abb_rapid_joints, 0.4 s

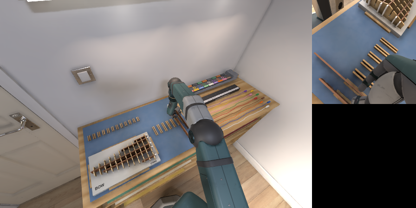R joints -60 64 45 82 -108, 403 519 905, 51 -26 -82, -83 8 -55, 5, tips 15 32 125, 16 61 125, 7 43 74. Torso joints 613. Base. Head 52 49. Camera -11 234 1562, 41 52 -75, 78 -62 0
MoveAbsJ [-59.9,63.6,45.2,82.0,-107.7], vmax, fine, tool0;
g_MoveTo 4.8;
Set_thumb [15.4,32.3,124.7];
Set_index [15.6,60.8,125.1];
Set_middle [6.7,43.5,73.6];
Set_torso [612.9];
Set_base [0.0,0.0,0.0];
Set_head [51.5,48.6];

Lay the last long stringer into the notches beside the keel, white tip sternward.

MoveAbsJ [-60.0,64.2,45.3,81.2,-107.6], vmax, fine, tool0;
g_MoveTo 5.1;
Set_thumb [15.4,32.4,124.7];
Set_index [15.6,61.5,125.6];
Set_middle [6.6,43.5,73.7];
